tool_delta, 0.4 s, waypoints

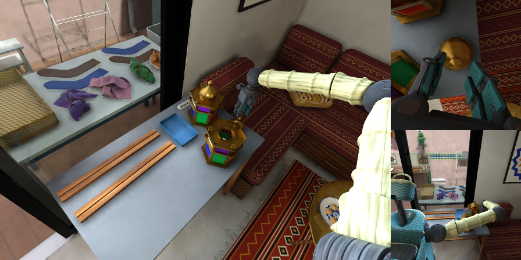R 363 804 814, 0 100 -1, 94 0 33, 45. Base. Camera 948, 10 77 63, 99 -13 0

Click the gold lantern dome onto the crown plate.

R500501506500501500500 B500500500
